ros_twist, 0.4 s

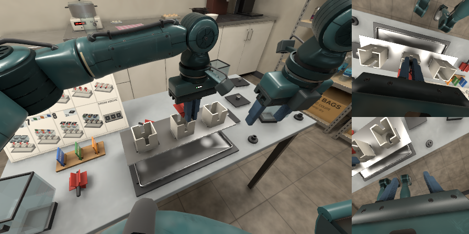R 334 -276 241, 18 0 -98, 1 -100 0, 68. L 412 -113 204, 0 -1 -100, -25 97 -1, 8. Base. Camera 112 -15 483, 73 -13 -67, -18 -98 0

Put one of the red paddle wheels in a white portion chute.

right_twist: {linear: {x: 0.000, y: 0.000, z: 0.000}, angular: {x: 0.00, y: 0.00, z: 0.00}}
right_gripper: {position: 0.068}
left_twist: {linear: {x: -0.019, y: 0.012, z: -0.031}, angular: {x: -0.01, y: -0.02, z: 0.00}}
left_gripper: {position: 0.000}
cmd_vel: {linear: {x: 0.000, y: 0.000}, angular: {z: 0.000}}
